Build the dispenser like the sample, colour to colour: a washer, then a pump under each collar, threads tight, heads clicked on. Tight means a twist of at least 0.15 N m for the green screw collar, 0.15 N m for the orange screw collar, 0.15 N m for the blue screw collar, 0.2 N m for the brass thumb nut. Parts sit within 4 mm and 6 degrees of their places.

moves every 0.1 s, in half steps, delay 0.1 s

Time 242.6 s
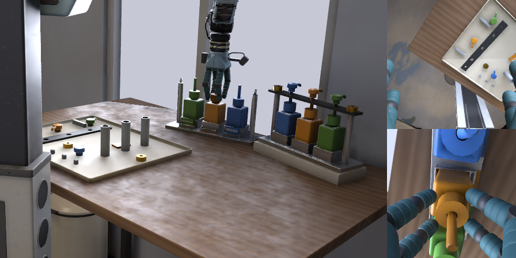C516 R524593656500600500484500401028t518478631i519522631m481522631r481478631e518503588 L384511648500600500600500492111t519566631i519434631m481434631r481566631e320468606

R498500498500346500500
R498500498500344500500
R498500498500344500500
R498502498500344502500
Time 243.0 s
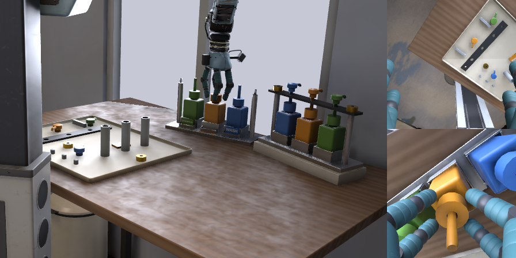C516 R524593656500600500563499423028t518478631i519522631m481522631r481478631e518504587 L384511648500600500600500492111t519566631i519434631m481434631r481566631e320468606

R498502498500346502500e495502503
R498500498500346502500
R498500498500346500500
R498498498500344500500
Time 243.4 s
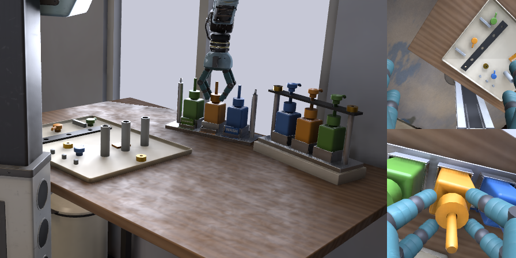C516 R524593656500600499600500496028t518478631i519522631m481522631r481478631e518504587 L384511648500600500600500492111t519566631i519434631m481434631r481566631e320468606

R499500496500344500500
R499500496500344500500
R499500496500346500500
R498500498500372500500
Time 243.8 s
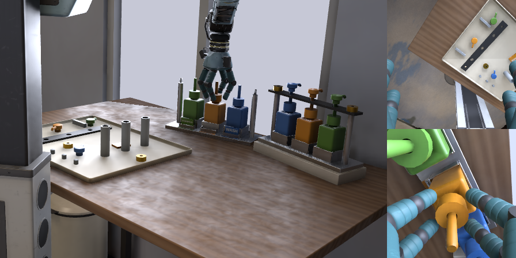C516 R524593656501600500569500573028t518478631i519522631m481522631r481478631e519505587 L384511648500600500600500492111t519566631i519434631m481434631r481566631e320468606

R498502498500416502500
hold
hold
hold
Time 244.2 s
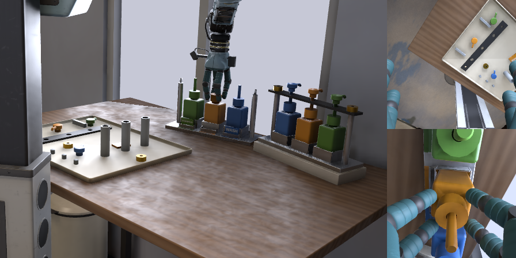C516 R524593656500600500538500592028t518478631i519522631m481522631r481478631e519505587 L384511648500600500600500492111t519566631i519434631m481434631r481566631e320468606

hold
Rt500504500i500494500m500495500r500505500
hold
Rt500504500i500494500m500495500r500505500
Rt500504500i500494500m500495500r500505500
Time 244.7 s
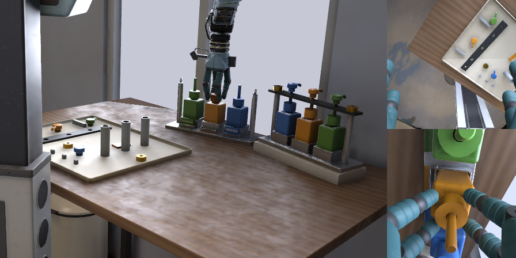C516 R524593656500600500538500592020t518481631i519517631m481518631r481481631e519505587 L384511648500600500600500492111t519566631i519434631m481434631r481566631e320468606

Rt500504500i500494500m500495500r500505500
Rt500504500i500494500m500495500r500505500
Rt500504501i500499500m500499500r500500499
Rt501500500i500497499m500498499r500502499
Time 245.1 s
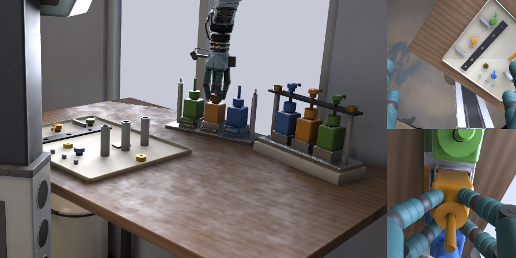C516 R524593656500600500538500592011t518485631i519513632m481514632r481484632e519505587 L384511648500600500600500492111t519566631i519434631m481434631r481566631e320468606

R498500498t500507496i500485493m500486494r500514494
Rt500514493i500475487m500475488r500525489
R498500498500506498500i500477488m500478489
R498500498500544498500i500480490
